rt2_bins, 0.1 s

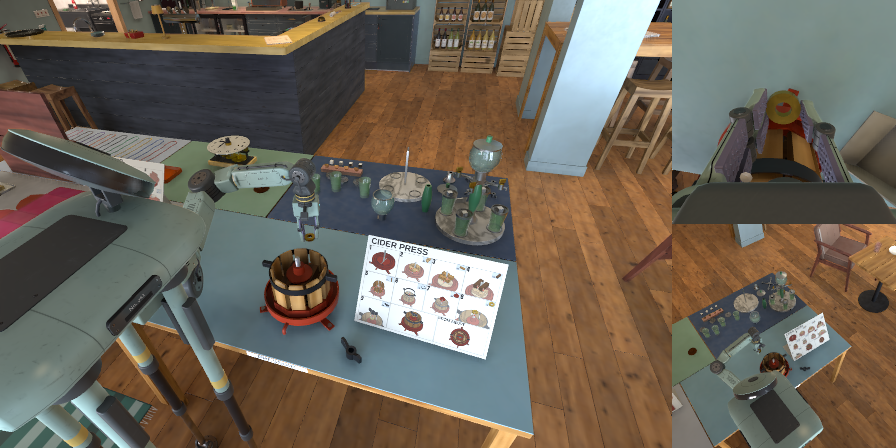R 593 -250 158, -3 -2 -100, 30 -96 1, 35. Base. Camera -280 -662 952, 74 26 -62, 31 -95 -4

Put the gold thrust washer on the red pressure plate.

0 116 128 142 128 127 136 255 128 128 128
